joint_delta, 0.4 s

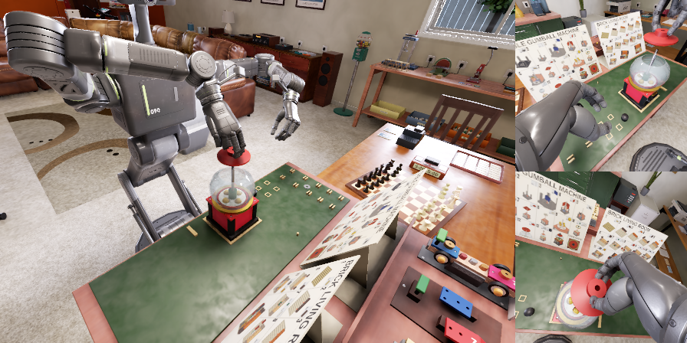R joints 128 21 -110 103 -93 70 -78, 483 -15 321, -1 20 -98, 96 -26 -6, 31, tips 15 20 124, 24 66 125, 6 66 125, -10 43 56, -22 42 51. L joints 109 83 -106 112 119 -48 10, 411 273 242, -18 -52 -84, -94 34 0, 27, tips 15 -26 125, 23 -68 125, 6 -68 125, -10 -40 66, -21 -39 59. Torso joints 308. Base. Camera 918 -409 680, -53 61 -59, 72 69 7

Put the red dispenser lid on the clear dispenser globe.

R494495497522486498530485t501518496i499492498m500492497r500500500l501499501 L500500500501499500501499t500500500i500500500m500500500r500500500l500500500 B500500500
